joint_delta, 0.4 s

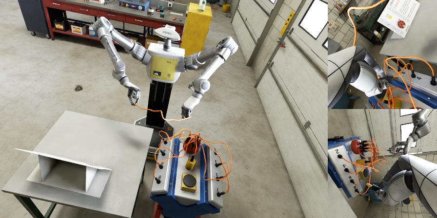R joints 133 67 -133 113 -142 -10 -151, 623 -131 344, 69 18 -70, -10 98 14, 0, tips 17 39 133, 18 59 135, 7 48 68, -11 46 60. L joints 140 62 -147 118 90 -14 37, 658 221 344, 10 9 -99, -80 60 -3, 0, tips 17 -41 133, 17 -62 134, 7 -48 68, -11 -46 60. Torso joints 772. Base. Camera 1588 68 1200, -75 0 -66, -12 98 14

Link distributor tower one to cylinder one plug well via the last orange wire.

R499501500499499498500500t497532485i507467481m500500501r500499501 L499498501499499500502501t502469485i506529485m500501501r500501500 B471600502
